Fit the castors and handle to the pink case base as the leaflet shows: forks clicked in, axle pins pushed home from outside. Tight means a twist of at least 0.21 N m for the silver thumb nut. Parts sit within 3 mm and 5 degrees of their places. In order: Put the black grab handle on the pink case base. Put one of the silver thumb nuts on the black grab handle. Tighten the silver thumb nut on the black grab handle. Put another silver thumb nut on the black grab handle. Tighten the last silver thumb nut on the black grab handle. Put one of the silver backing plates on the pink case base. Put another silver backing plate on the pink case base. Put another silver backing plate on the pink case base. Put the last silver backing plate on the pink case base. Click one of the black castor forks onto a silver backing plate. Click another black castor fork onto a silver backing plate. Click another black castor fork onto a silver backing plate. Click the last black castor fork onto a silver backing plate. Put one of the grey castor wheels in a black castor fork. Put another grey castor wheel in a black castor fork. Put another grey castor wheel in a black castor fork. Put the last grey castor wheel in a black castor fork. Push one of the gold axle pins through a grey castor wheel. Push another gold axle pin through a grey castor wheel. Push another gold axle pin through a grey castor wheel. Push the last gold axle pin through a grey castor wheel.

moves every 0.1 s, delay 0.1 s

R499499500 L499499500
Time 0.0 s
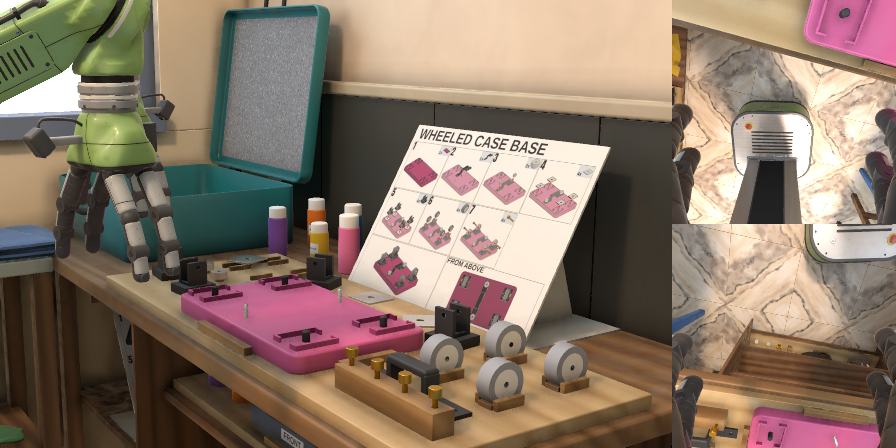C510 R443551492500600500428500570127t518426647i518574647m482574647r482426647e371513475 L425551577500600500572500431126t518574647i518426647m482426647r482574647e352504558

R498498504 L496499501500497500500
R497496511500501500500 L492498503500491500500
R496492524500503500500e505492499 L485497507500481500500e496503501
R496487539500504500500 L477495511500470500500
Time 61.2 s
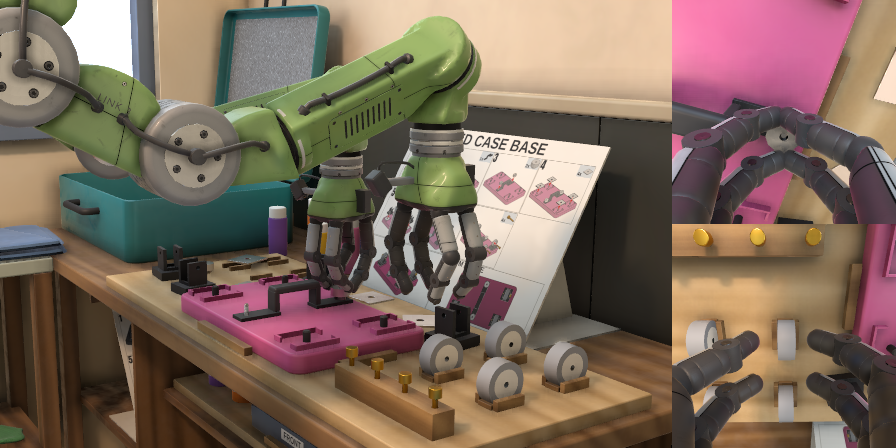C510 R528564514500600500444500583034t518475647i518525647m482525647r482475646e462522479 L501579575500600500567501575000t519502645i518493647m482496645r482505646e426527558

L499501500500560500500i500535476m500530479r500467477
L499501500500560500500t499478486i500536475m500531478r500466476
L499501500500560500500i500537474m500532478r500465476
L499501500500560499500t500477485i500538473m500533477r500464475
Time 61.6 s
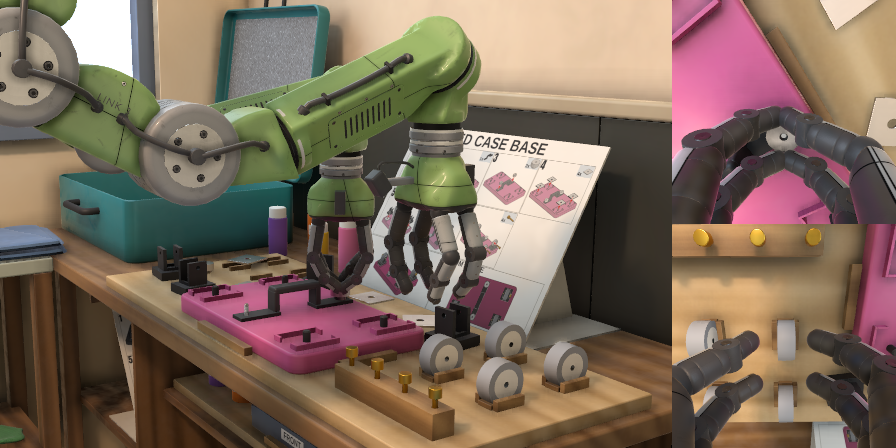C510 R527564514500600500444500583034t518475647i518525647m482525647r482475646e462522479 L501579575500600500599500487000t519502645i518493647m482496645r482505646e426525558

L499501500500561499500t500476484i500539472m500533476r500464474
L498501500500561500500i500539470m500534474r500463472
L498501501500560500500t500475483i500540470m500535474r500462471
L499500500500560500500t500475483i500540469m500536473r500461470
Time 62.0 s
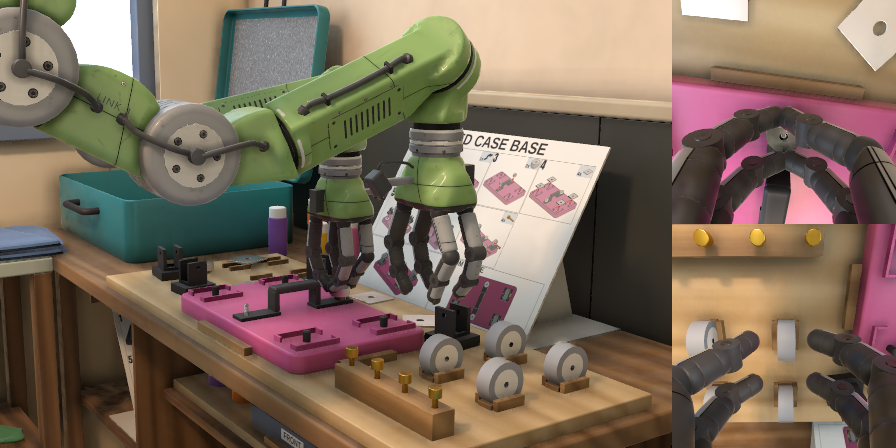C510 R527564514500600500444500583034t518475647i518525647m482525647r482475646e462522479 L501579575500600500555500416000t519501644i518494646m482496644r482505646e426523558

L499500500500556500500m500536472
L499501499500537500500t499476483i500541467m500537471r500460469
Lt499475482i500542466r500460468
hold
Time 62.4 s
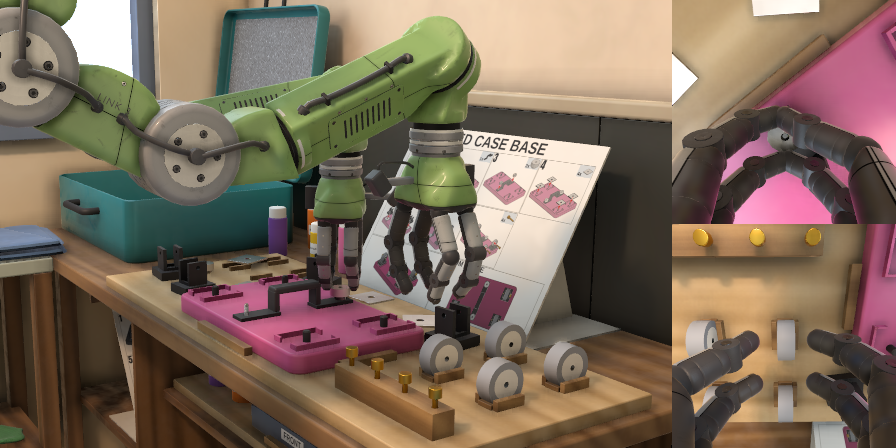C510 R527564514500600500444500583034t518475647i518525647m482525647r482475646e462522479 L501579575500600500485500401000t519500643i518493647m482498643r482504645e426521558

hold
Lt499479486i500540470m500532476r500464473
Lt500494495i500522486m500514491r500482488
Lt500513502i500498497m500491501r500505499
Lt500520503i500488499m500482503r500515501
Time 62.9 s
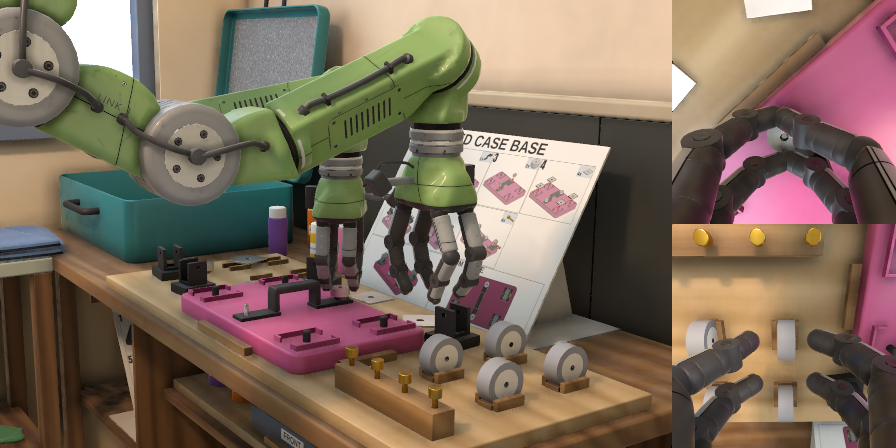C510 R527564514500600500444500583034t518475647i518525647m482525647r482475646e462522479 L501579575500600500483500401000t519500643i518492647m482498643r482505645e426521558

Lm500483504r500514502
Li500490502r500515503
Lr500513502
Lr500514502
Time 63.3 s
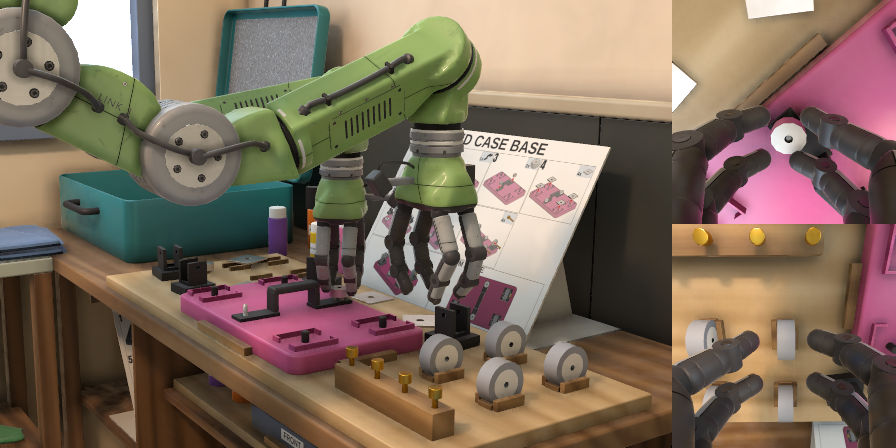C510 R528564514500600500444500583034t518475647i518525647m482525647r482475646e462522479 L501579575500600500483500401022t519519646i518481646m482481646r482513645e426521558

L498497498r500514502
L497492498r500514503
L495485499500496500500r500514503
L493480504500488499500r500511502
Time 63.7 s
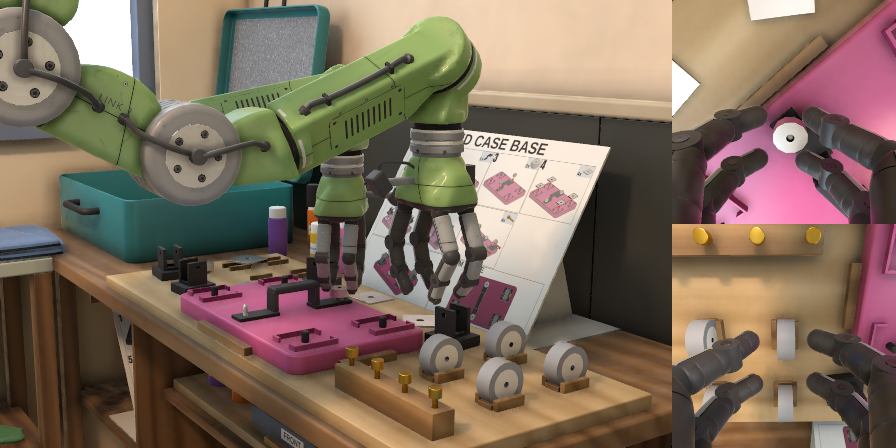C510 R528564514500600500444500583034t518475647i518525647m482525647r482475646e462522479 L501578575500600500483500401024t519520646i518480647m482480647r482520646e426521558

L489480511500476500500r500506501
L485486517500463500500r500496500
L482492520500454500500r500492499
L480495522500450500500r500492499
